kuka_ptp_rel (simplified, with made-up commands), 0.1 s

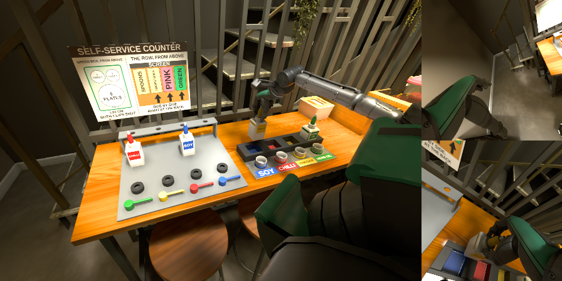R joints 116 103 -112 87 73 -57 20, 388 -670 164, 1 0 -100, 85 -53 1, 24, tips 15 27 124, 24 66 125, 6 66 125, -10 41 57, -22 41 51. L joints 22 117 25 99 117 -93 19, 326 375 537, 0 0 -100, -100 0 0, 96, tips 15 12 123, 21 -106 124, 4 -106 125, -13 -107 122, -28 -104 102. Torso joints 400. Base. Head -45 36. Camera 67 -62 525, 57 -57 -59, -71 -71 1

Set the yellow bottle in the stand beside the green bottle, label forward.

R: PTP_REL {A1 -0.10, A2 1.26, A3 1.15, A4 -2.49, A5 2.00, A6 -0.07, A7 -4.58}
R: GRIP(9.1)
